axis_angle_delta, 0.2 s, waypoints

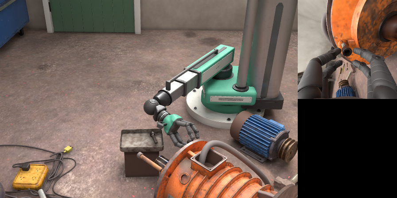R 251 731 286, -71 67 -23, 41 13 -90, 28, tips 19 -22 146, 18 22 146, -18 22 146, -18 -22 146. Camera 349 1907 1184, 6 -86 -51, -100 -6 -1

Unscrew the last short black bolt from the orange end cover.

position: -0.2 0.0 0.7; rotation: -0.67 0.71 -0.21 25.7; gripper: 2.9; thumb: 0.0 0.0 0.0; index: 0.0 0.0 0.0; middle: 0.0 -0.1 0.0; ring: 0.0 0.0 0.0
